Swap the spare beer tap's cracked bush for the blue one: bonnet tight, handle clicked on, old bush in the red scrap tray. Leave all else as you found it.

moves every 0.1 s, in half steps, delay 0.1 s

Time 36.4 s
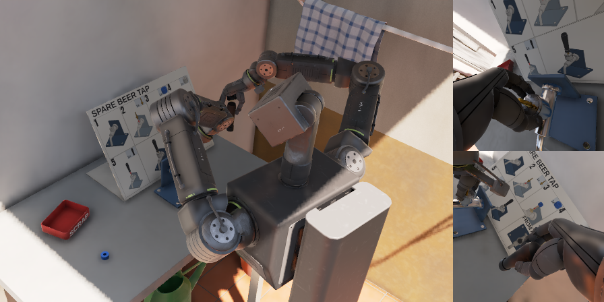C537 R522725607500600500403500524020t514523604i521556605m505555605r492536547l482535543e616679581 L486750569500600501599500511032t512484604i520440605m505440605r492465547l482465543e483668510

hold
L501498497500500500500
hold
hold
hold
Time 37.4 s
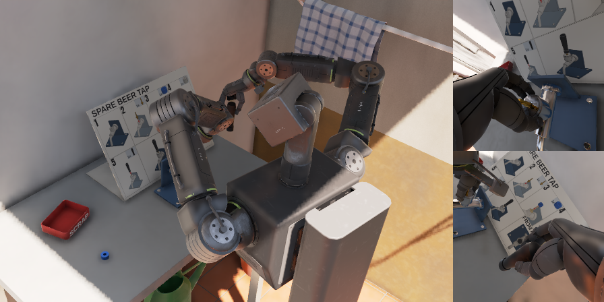C537 R522725608500600500403500524020t514523604i521556605m505555605r492536547l482535543e616679581 L486750569499600500600501501035t512487605i520439605m505439605r492465547l482465543e479669509

L501498497499618498500t500502500i500497500m500498500
L503498496499634498500t500503500i500496500m500497500e393514433
L504498494500640500500m500497500e376542423
L503500496501642497500t500500499r500500501l500500501
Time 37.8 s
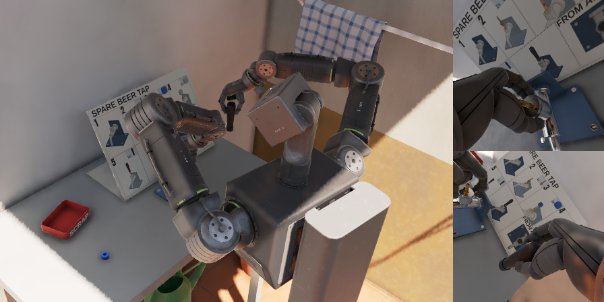C537 R522725608500600500403500524020t514523604i521556605m505555605r492536547l482535543e616679581 L486750569500600499579500439041t512489605i520435605m505436605r492465547l482465543e462670499

L500500496502642499500t500498500r500501504l501502502
L500498496501636497500t501498500m500499500r500501503l500501504e431530434
L502498495502630499500r500501505l500501503
L501496497501624497500
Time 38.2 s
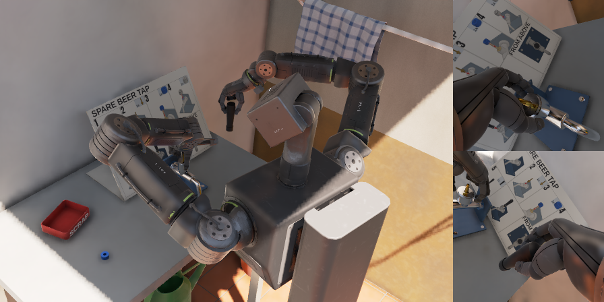C537 R522725608500600500403500524020t514523604i521556605m505555605r492536547l482535543e616679581 L486750569499600498510498400041t512488604i520434605m505434605r492466551l482467546e448676487

L501496502504618498500t500499500r500500504l500500501e453592477
L499496503503618496500r500500502l500500501e457632490
L497500499503624496500
L498500496502620495500r500500501l501500501
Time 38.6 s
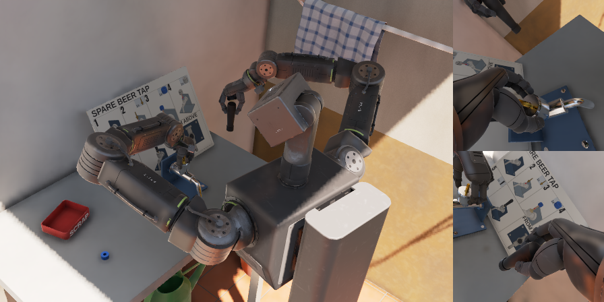C537 R522725608500600500403500524020t514523604i521556605m505555605r492536547l482535543e616679581 L486750569498600499444498417041t513487604i520434605m505434605r492466555l482467548e442693485

L502498495501586493500l501500501
Ll500500501
Ll500500502
L503498496500504500500
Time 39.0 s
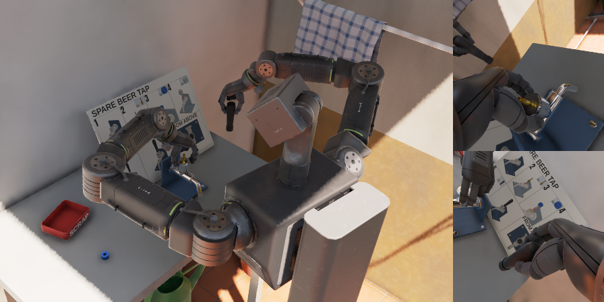C537 R522725608500600500403500524020t514523604i521556605m505555605r492536547l482535543e616679581 L486750569500600500413500451041t512487604i520434605m505434605r492466556l482467549e443702489

L501498497
hold
Lt500499500i500501500m500501500
L501498497500498500500t500495500i500505500m500505500
L501498497500496500500
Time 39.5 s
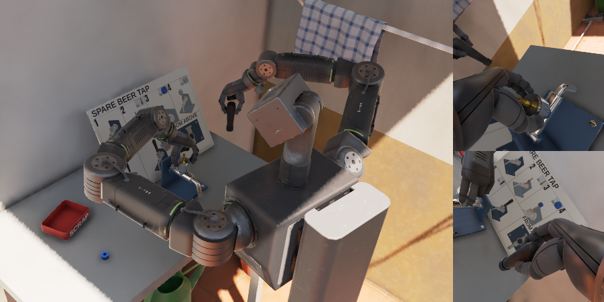C537 R522725608500600500403500524020t514523604i521556605m505555605r492536547l482535543e616679581 L486750569500600500412500452040t513487604i520435605m505435605r492466556l482467550e443702489

L501498497500494500500t500495500i500505500m500505500
L501498497500492500500t500499500i500501500m500501500
L501498497500476500500t501492499i499504500m500504499r500500499l500500499
L498500496500454500500t502484497i499507499m500507498r500500497l500500498
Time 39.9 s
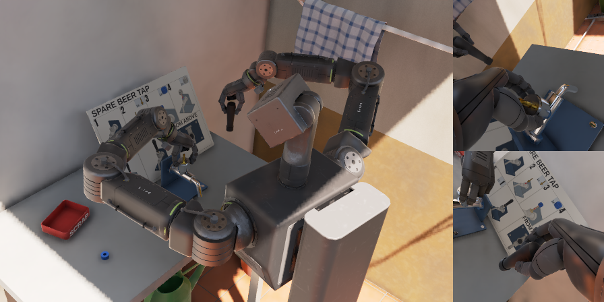C537 R522725608500600500403500524020t514523604i521556605m505555605r492536547l482535543e616679581 L487750569500600500414500449035t512486605i520438606m505438606r492466556l482467550e443701488

L498500496500426500500t503479495i499509498m500509497l501500498e488448472
Rt499513497 L498498496500402500500l501500498
L500498496502388499500t503479495i498511497m500510497r500500498l501500498
L500498496502380499500i498512497r500500498
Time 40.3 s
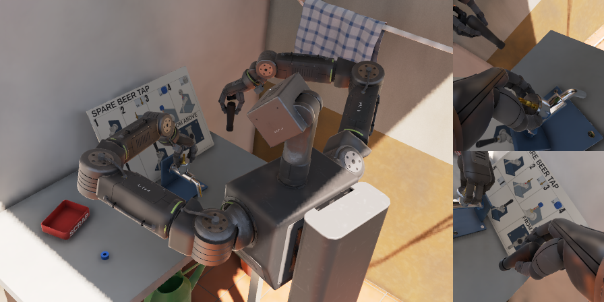C537 R522725607500600500403500524020t513523604i521556605m505555605r492536547l482535543e616679581 L486750569499600499444499417032t512483604i521439605m505440605r492466553l483467548e442690484

L501498497502378499500r500500498l500500498
L501498497503370501500
Rt501511497i499495499 L501498497503364501500t505480495r500500498l500500498e552470559
L499498498503358501500
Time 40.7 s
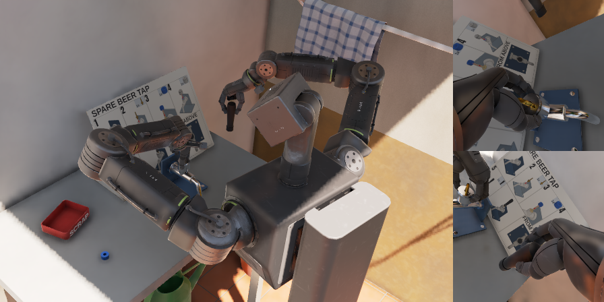C537 R522726608500600500403500524020t513523605i521556605m505555605r492536547l482535543e616679581 L486750569501600499513499401031t511483604i520439605m505439605r492466551l482467546e448680489

Rm500495498 L501498497501358502500e587468584
Rt501510497 L501498497499358503500t504479495r500499498l500499499e618448588
L501498497500358504500e633448586
L500498496498356505500e644454578
